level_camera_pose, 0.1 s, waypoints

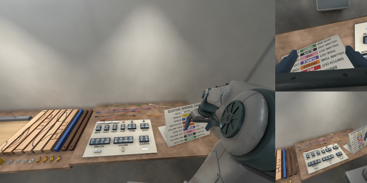R 345 464 343, 0 100 0, -100 0 6, 110. Base. Camera 769, 0 53 85, 100 0 0
R586616336500600500400500506110 B500500500

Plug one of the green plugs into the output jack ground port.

B524500511
